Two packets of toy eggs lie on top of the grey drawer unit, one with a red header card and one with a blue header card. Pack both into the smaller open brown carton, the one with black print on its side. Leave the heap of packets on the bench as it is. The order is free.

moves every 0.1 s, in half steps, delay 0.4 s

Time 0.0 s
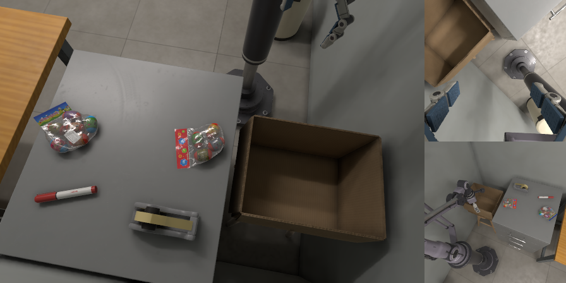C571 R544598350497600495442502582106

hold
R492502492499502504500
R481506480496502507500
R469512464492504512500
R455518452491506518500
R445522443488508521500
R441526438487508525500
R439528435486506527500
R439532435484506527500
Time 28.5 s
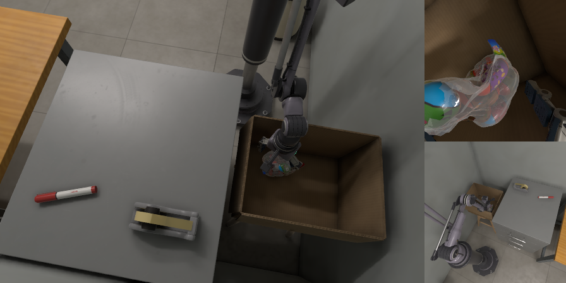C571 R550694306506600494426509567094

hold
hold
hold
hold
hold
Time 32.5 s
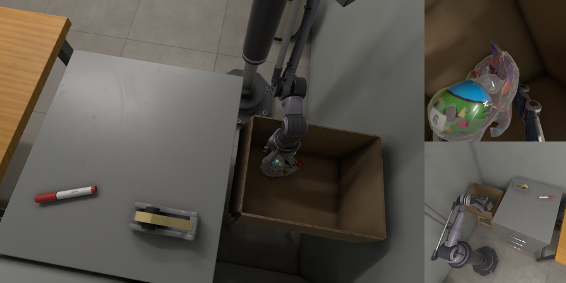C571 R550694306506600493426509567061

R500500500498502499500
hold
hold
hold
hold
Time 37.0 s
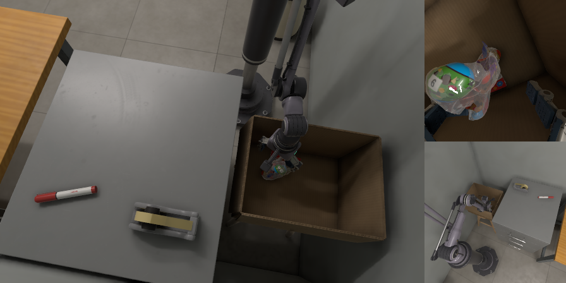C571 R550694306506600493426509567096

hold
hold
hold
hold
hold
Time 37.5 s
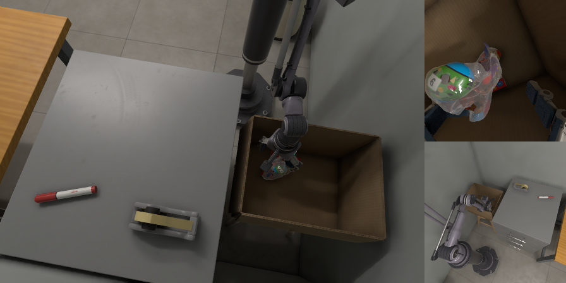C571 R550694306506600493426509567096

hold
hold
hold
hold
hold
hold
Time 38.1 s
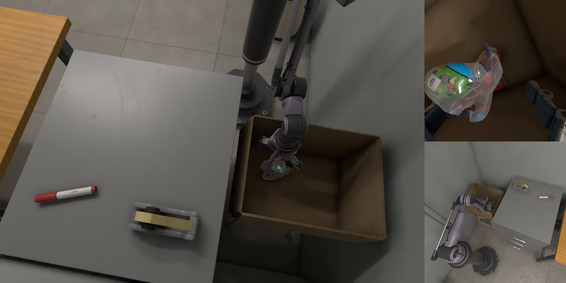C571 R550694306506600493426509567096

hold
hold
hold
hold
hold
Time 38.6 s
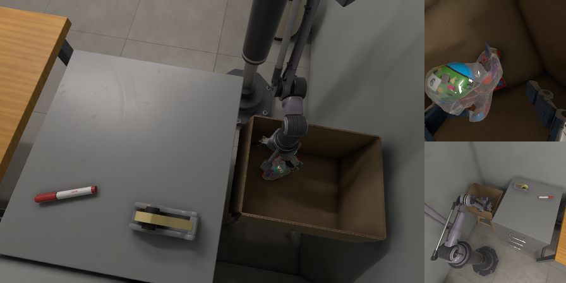C571 R550694306506600493426509567096

hold
hold
hold
hold
hold
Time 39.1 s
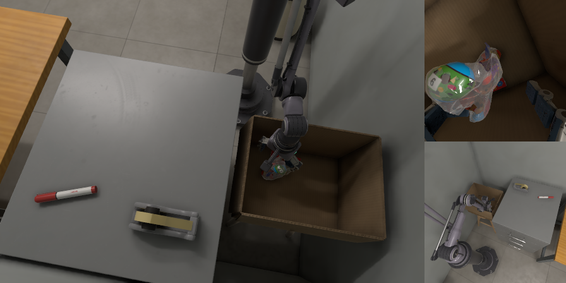C571 R550694306506600493426509567096

hold
hold
hold
hold
hold
hold
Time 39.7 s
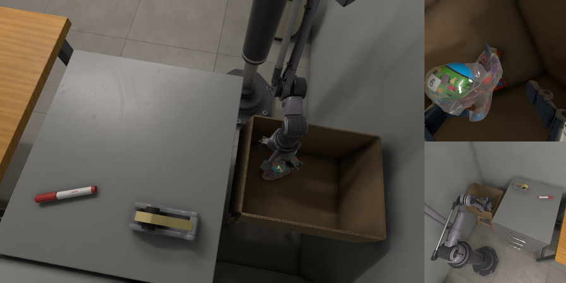C571 R550694306506600493426509567096

hold
hold
hold
hold
hold
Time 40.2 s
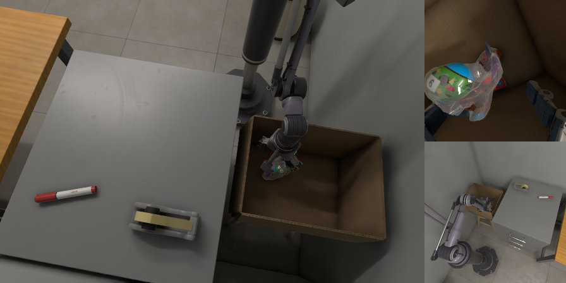C571 R550694306506600493426509567096

hold
hold
hold
hold
hold
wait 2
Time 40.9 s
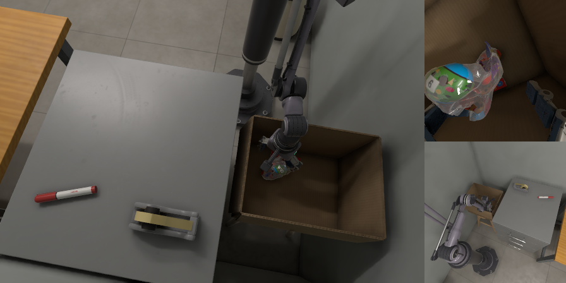C571 R550694306506600493426509567096

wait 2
R500500500499500498460
R500500500499500498460
R500500500498500499460
R500500500498500499460
R500500500499500498460
R501500498499500498490
R501500498498500499490
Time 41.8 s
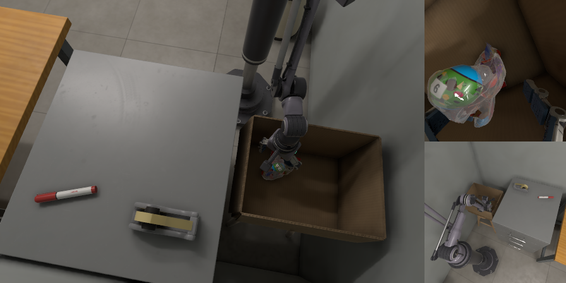C571 R550694306506600493426509567067

R500500500498500499490
R500500500498502499490
R500500500498502499490
R500500500498500499490
R500500500498500499490
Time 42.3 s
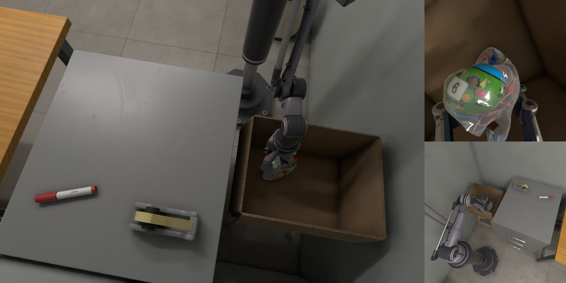C571 R550694306507600494426509566030

R500500500498500499490
R500500500498502501490
R500500500498502501490
R500498500498500499490
R500498500500500500490
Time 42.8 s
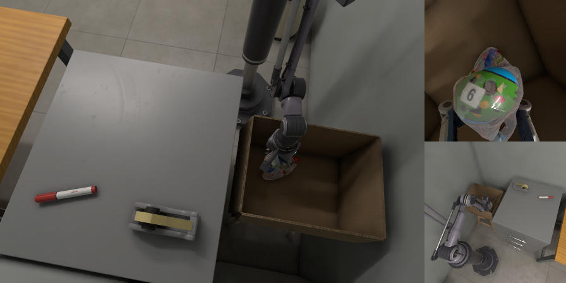C571 R550694306507600493426510566026

R500500500500500500490
R500500500500500500490
R500500500500500500490
R500500500500500500490
R500500500498500499490
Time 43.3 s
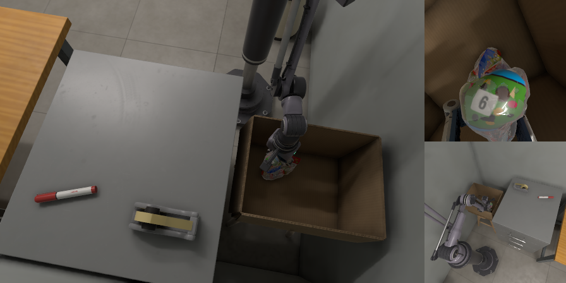C571 R550694306506600493426510567020

R500500500500500500490
R500500500500500500500
hold
hold
hold
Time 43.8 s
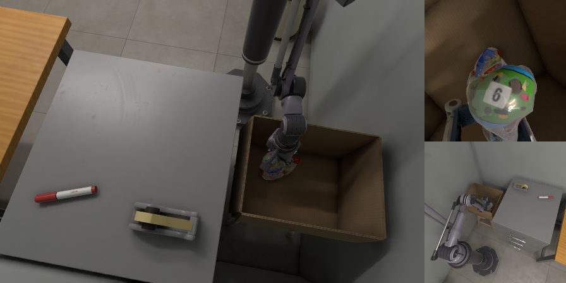C571 R550694306507599492426510567015

hold
hold
hold
hold
hold
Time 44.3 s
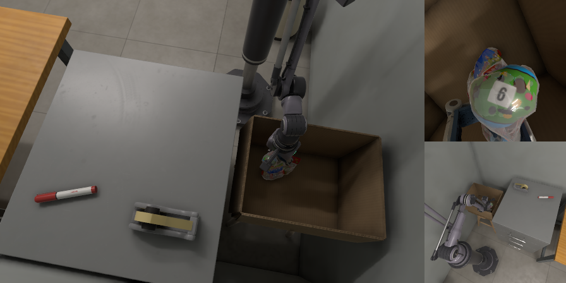C571 R550694306507599492426510567015

hold
hold
hold
hold
hold
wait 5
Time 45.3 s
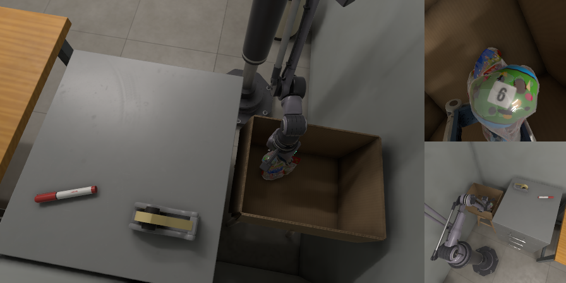C571 R550694306507599492426510567015

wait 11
R500500500500500500540
R500500500500500500540
R500500500500500500540
R500500500500500500534
hold
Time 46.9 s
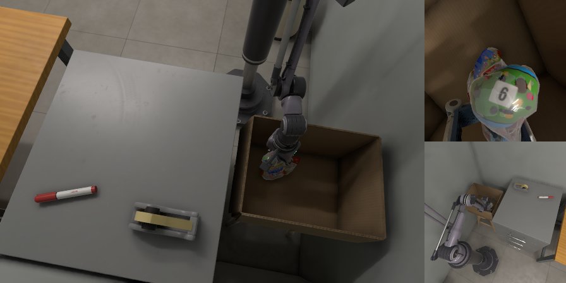C571 R550694306507599492426510567017

hold
hold
hold
hold
hold
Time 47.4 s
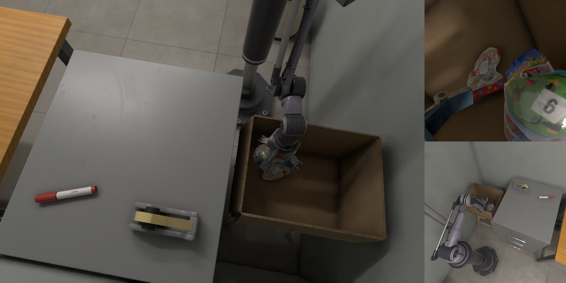C571 R550694306507599492426510567103

R531496492498504501500
R563494482497506503500
R576494480495506503500
R567496484495508503500
R540496490
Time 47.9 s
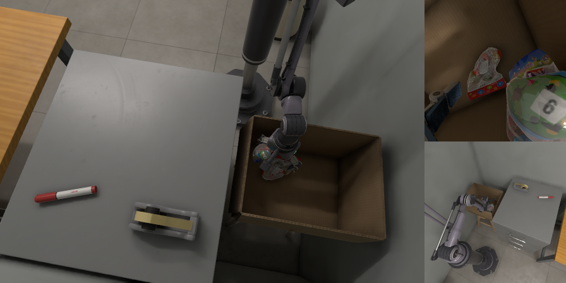C571 R553694306506599492427510567105

R514498496
hold
hold
R499500502500500500460
R499500502500500500460
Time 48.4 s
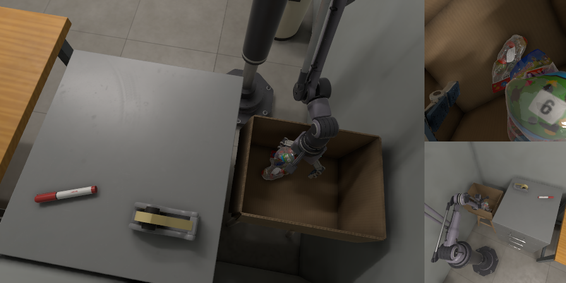C571 R566693302504599489430511571106

R500500500500500500460
R500500500500500500464
hold
hold
hold
hold
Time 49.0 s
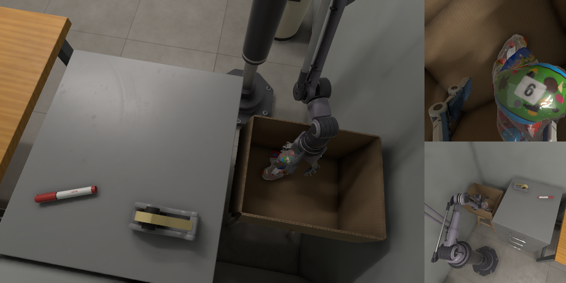C571 R566693302504599489430511571066

R501494502500488500505
R505486505502478501511
R507482506504472499500
R509482507504468499506
R508484508502466499500
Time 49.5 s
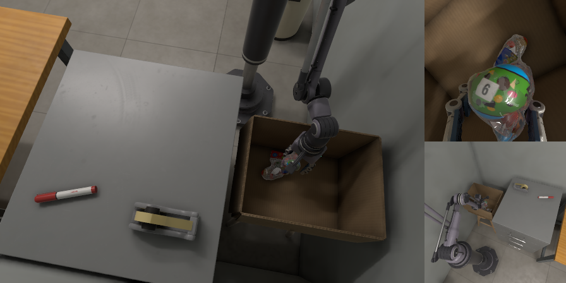C571 R566693302504599489429511570054

R507484510502468499500
R507482510502468499500
R509482511502468499500
R509484511502468499500
R509488513502470499500
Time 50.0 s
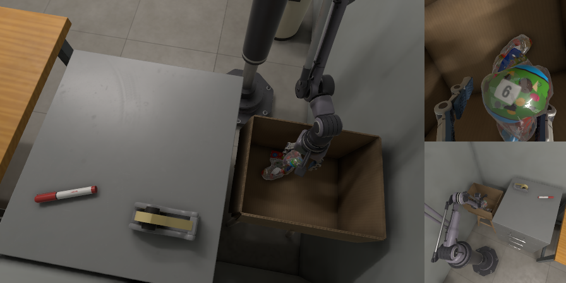C571 R568688304507599493412510547072

R507494521502480501500
R502500530
R496500530501500502500
R489500526
R484500520501500502500
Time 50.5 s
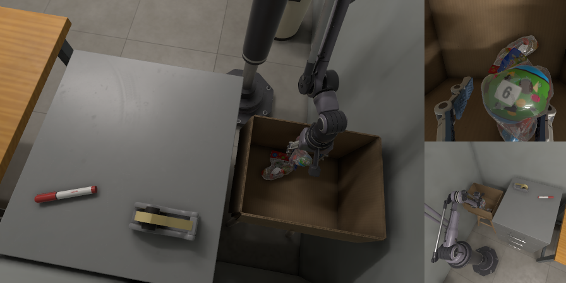C571 R571684308510599498403510520072

R479500515501500504500
R473500513500500506500
R470500510502500507500
R471500508502500507500
R471500506502500507500
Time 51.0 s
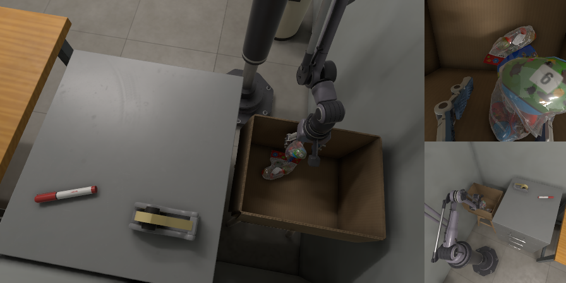C571 R568684315508600499402508518072

R474500505500500506500
R478500504500502506500
R487500503
hold
hold
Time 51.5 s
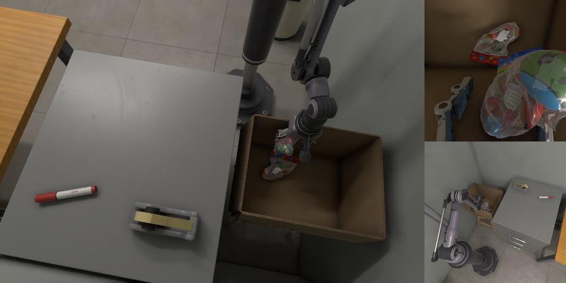C571 R560684317502600500402502518072

hold
R500500500500500500461
hold
hold
hold
R500498500500500500497
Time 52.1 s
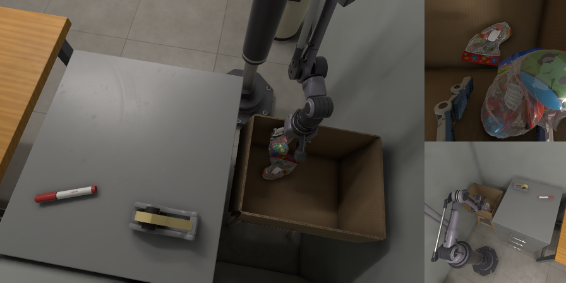C571 R558684318500600500402500519072

R500498500500500500490
R500500500500500500505
R501500498500500500510
hold
hold
